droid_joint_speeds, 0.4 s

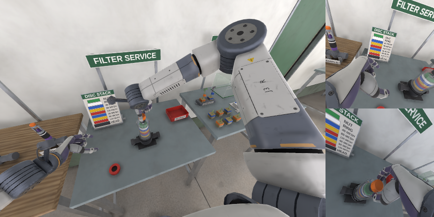R joints 120 19 -124 107 73 -68 110, 560 -67 237, 0 1 -100, 95 -30 0, 45, tips 15 16 124, 23 76 125, 7 77 125, -10 41 66, -22 39 59. L joints 26 69 -43 129 30 -38 105, 509 188 191, 25 -72 -64, -94 -33 0, 50, tips 15 -2 124, 15 -92 125, 6 -43 74, -10 -40 66, -22 -39 59. Torso joints 729. Base. Camera 130 -30 649, 71 -26 -65, -34 -94 0

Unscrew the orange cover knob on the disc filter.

[-0.25, -0.45, 0.13, -0.80, 0.80, -0.96, 1.21, 0.53, 0.000, 0.000, 0.000, 0.000, 0.000, 0.000, 0.000, 0.000, 0.000, 0.000, 0.000, 0.000, 0.000, 0.000, 0.000, 0.01, -0.01, 0.00, 0.00, 0.00, -0.02, -0.01, 0.48, 0.000, 0.000, 0.000, 0.000, 0.000, 0.000, 0.000, 0.000, 0.000, 0.000, 0.000, 0.000, 0.000, 0.000, 0.000, -0.001, 0.000, 0.000, 0.000]
